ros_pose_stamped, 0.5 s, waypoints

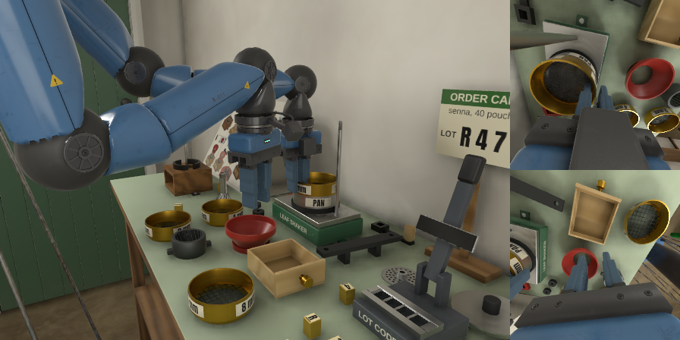R 438 -86 135, 0 0 -100, -90 -44 0, 30. L 590 5 107, 0 0 -100, -100 0 0, 16. Base. Camera 147 -641 361, 45 85 -27, 88 -47 -2
right_pose: {position: {x: 0.4375, y: -0.0865, z: 0.1349}, orientation: {x: -0.850, y: 0.528, z: -0.001, w: 0.001}}
right_gripper: {position: 0.0295}
left_pose: {position: {x: 0.5898, y: 0.0048, z: 0.1075}, orientation: {x: -0.707, y: 0.707, z: 0.000, w: 0.001}}
left_gripper: {position: 0.0162}
base: {forward: 0.0000, left: 0.0000, turn_left: 0.000}

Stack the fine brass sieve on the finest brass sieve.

right_pose: {position: {x: 0.4259, y: -0.0715, z: 0.1298}, orientation: {x: -0.863, y: 0.505, z: -0.001, w: 0.001}}
left_pose: {position: {x: 0.5900, y: 0.0058, z: 0.1246}, orientation: {x: -0.710, y: 0.704, z: -0.001, w: 0.001}}
left_gripper: {position: 0.0295}
base: {forward: 0.0000, left: -0.0002, turn_left: 0.000}
